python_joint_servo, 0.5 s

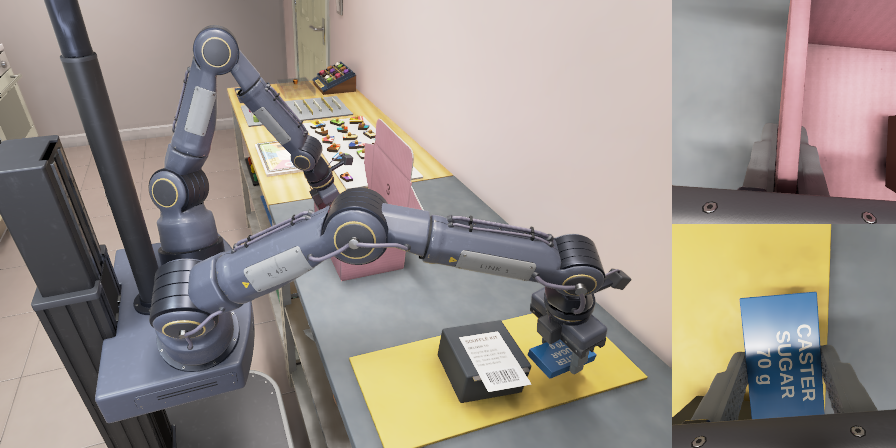R joints 10 54 -31 36 16 71 -33, 667 -451 87, 27 2 -96, 7 -100 0, 54. L joints -32 28 -30 121 -34 14 35, 470 175 22, 41 0 -91, -2 -100 0, 10. Torso joints 466. Base. Camera 135 -818 708, 25 79 -56, 95 -31 0
right.servo_j([0.169, 0.947, -0.542, 0.637, 0.271, 1.235, -0.578])
right.gripper.move(0.054)
left.servo_j([-0.564, 0.497, -0.521, 2.105, -0.594, 0.239, 0.606])
left.gripper.move(0.010)
torso.move(0.466)
base.move(0.000, 0.000, 0.000)

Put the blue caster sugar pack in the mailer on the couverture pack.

right.servo_j([-0.086, 0.619, -0.556, 1.118, 0.182, 1.164, -0.827])
right.gripper.move(0.052)
left.servo_j([-0.604, 0.546, -0.590, 2.131, -0.623, 0.136, 0.656])
left.gripper.move(0.009)
